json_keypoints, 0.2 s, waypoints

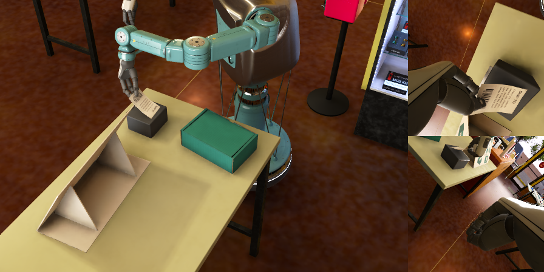R 490 -253 156, 0 1 -100, 64 77 1, 0, tips 14 41 123, 22 51 125, 4 49 125. L 598 202 138, -9 78 -62, -44 53 72, 0, tips 15 -40 124, 20 -52 125, 4 -50 125. Base. Camera 857 1677 1385, -24 -66 -71, -94 35 -1
{"right": {"points": [489.6, -253.4, 276.1, 483.5, -260.4, 156.0, 496.4, -245.1, 156.1], "thumb": [14.5, 41.4, 123.4], "index": [21.8, 50.8, 125.2], "middle": [3.7, 49.5, 124.6]}, "left": {"points": [609.3, 108.8, 213.4, 593.8, 207.2, 145.7, 602.7, 196.6, 131.3], "thumb": [15.0, -39.8, 123.7], "index": [20.3, -51.8, 124.8], "middle": [3.8, -50.0, 124.6]}, "base": [0.0, 0.0, 0.000]}

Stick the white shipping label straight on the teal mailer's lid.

{"right": {"points": [489.3, -253.0, 276.3, 482.9, -260.3, 156.2, 495.9, -245.1, 156.3], "thumb": [15.1, 44.0, 122.7], "index": [21.1, 48.6, 124.3], "middle": [3.7, 49.3, 124.5]}, "left": {"points": [604.7, 117.5, 250.9, 585.6, 216.9, 185.6, 594.6, 206.4, 170.3], "thumb": [15.0, -44.9, 121.7], "index": [20.2, -47.6, 123.6], "middle": [3.9, -47.9, 123.5]}, "base": [-0.2, 0.1, 0.000]}
